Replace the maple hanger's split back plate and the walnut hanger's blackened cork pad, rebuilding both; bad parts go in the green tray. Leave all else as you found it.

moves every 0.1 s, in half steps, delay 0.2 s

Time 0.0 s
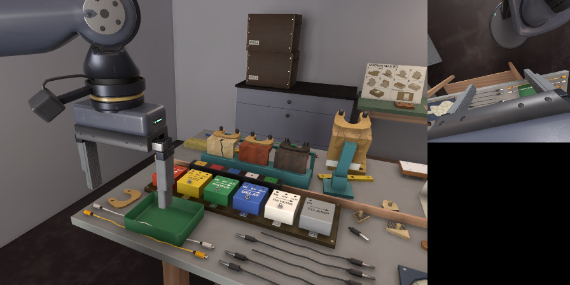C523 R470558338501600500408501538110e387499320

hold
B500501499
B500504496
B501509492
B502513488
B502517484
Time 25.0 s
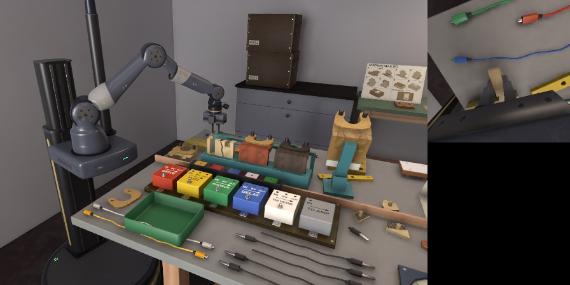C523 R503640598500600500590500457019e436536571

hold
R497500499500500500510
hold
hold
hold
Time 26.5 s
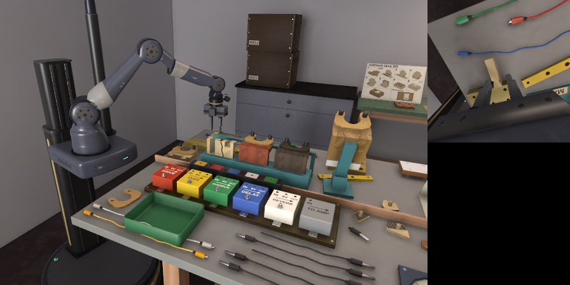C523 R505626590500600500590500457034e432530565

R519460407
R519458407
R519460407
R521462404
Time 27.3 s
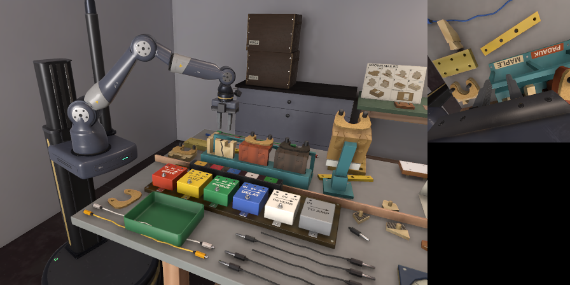C523 R514611548500600500590500457034e433527546

R518490416
R514490434
R508492455
R504494473
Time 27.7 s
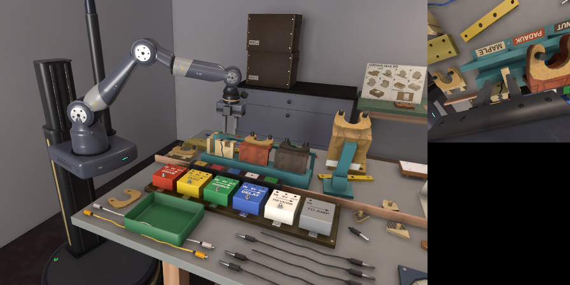C523 R518609532500600500590500456034e436529539

R500496487
hold
hold
hold
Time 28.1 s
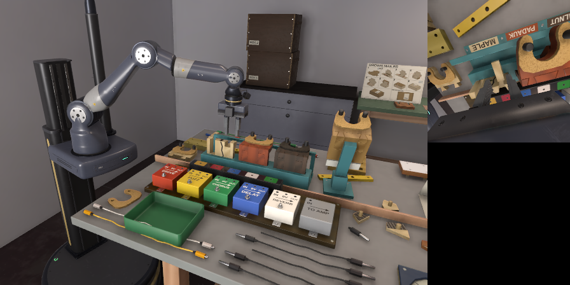C523 R519608526500600500590500456034e437531536

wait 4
R497508499
R497518499
R497534499
R497544499
R498548501
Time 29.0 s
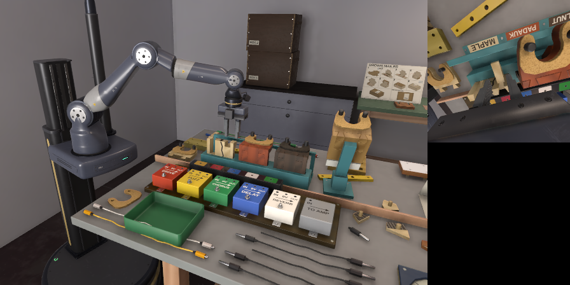C523 R520612526500600500590500456034e438532536

R498542501
R496532499
R496518499
R498506501
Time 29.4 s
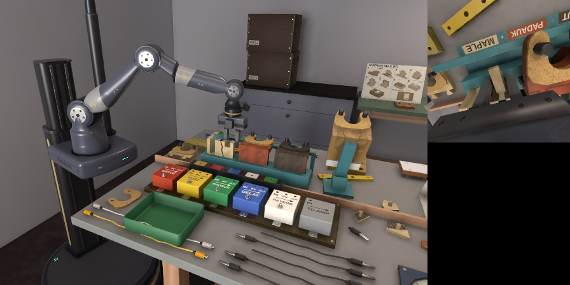C523 R520621526500600500590500456034e440535536

hold
R497498499
R497496499502500499475
hold
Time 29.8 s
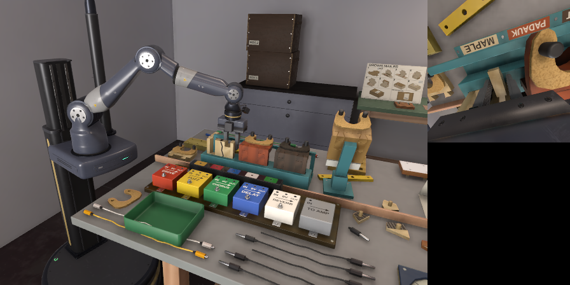C523 R520623526500600500590500456034e440535536

hold
hold
hold
hold
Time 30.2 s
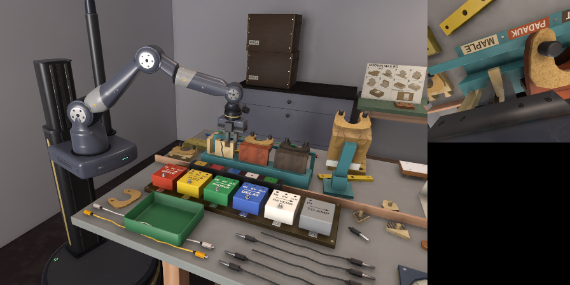C523 R520623526500600501590500456019e440535535

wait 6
R496496499
R496492499
R496480499
R497468499
R498456501
R498446501
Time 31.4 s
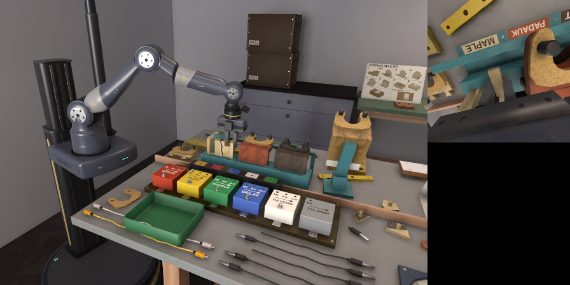C523 R519620526500600501590500456019e439534535

R497442499
R497442499
R497454499
R498472501
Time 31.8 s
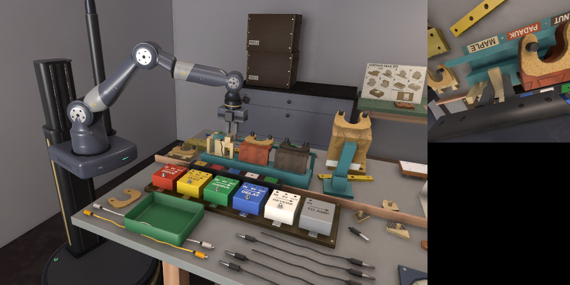C523 R519609526500600501590500456019e437531536

R496486501
hold
R497496499
hold
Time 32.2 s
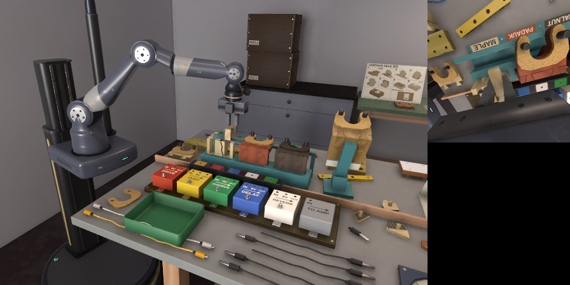C523 R519604526500600501590500456019e436530536

R496498501
R496494512
R497490528
R494492559
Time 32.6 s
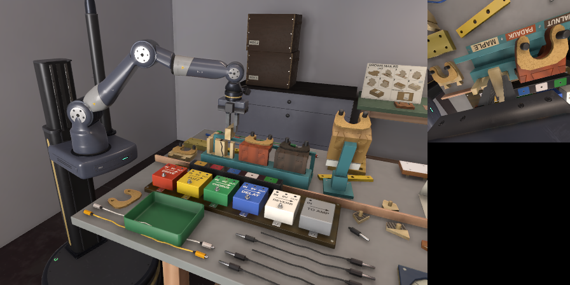C523 R519604526500600501590500456019e436530536

R493496585
R491504600
R492512608
R491520606
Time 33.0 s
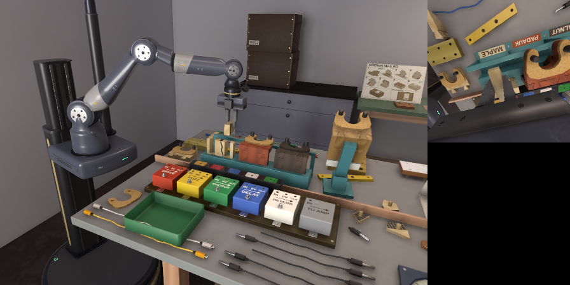C523 R519603541500600500590500456019e435529544

R492530602
R494548595
R493564585
R495574578
